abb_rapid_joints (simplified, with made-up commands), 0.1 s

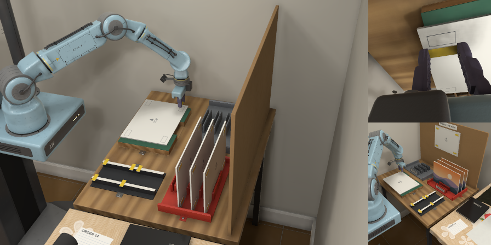R joints -52 68 -16 69 7 53 16, 525 446 70, 1 1 -100, 2 -100 -1, 33. Torso joints 581. Base. Camera 1095 -1105 1181, -28 75 -60, 95 32 -4
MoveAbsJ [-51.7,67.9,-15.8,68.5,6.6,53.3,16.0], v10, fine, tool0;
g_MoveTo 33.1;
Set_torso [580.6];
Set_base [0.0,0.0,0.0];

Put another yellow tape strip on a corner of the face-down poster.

MoveAbsJ [-51.8,68.9,-15.7,68.2,7.0,52.6,16.7], v40, fine, tool0;
g_MoveTo 29.5;
Set_base [-0.1,0.2,0.0];
